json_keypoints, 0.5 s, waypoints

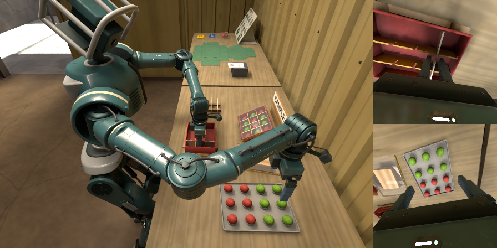R 551 -398 187, -1 0 -100, -26 -97 0, 110. L 382 -28 41, 0 0 -100, -25 -97 0, 20. Base. Camera 224 -758 746, 10 78 -62, 99 -16 -4
{"right": {"points": [552.8, -397.8, 306.9, 568.1, -335.2, 186.6, 534.9, -460.9, 187.2]}, "left": {"points": [382.0, -27.3, 161.3, 376.6, -47.0, 41.4, 386.6, -8.5, 41.3]}, "base": [0.0, 0.0, 0.000]}

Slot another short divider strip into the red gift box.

{"left": {"points": [385.8, -17.6, 211.8, 383.7, -38.0, 91.9, 387.4, 1.6, 91.7]}, "base": [0.1, -0.2, 0.000]}
